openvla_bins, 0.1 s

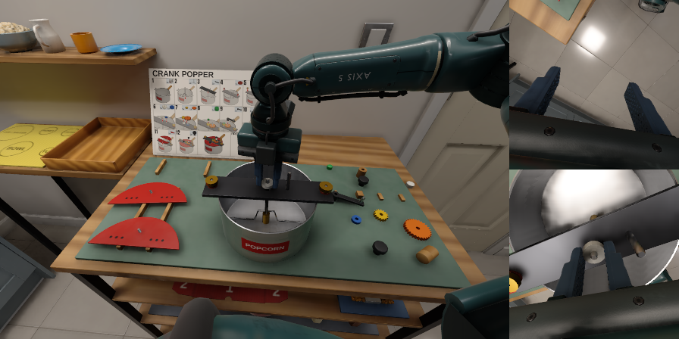R 28 23 452, 0 77 64, 97 15 -18, 24. L -427 110 304, 1 76 65, 31 62 -72, 78. Base. Head -13 41. Camera 1313, 0 -76 -65

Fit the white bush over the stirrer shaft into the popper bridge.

128 129 129 128 128 128 0 128 128 128 128 128 128 180 128 128 128 128 128
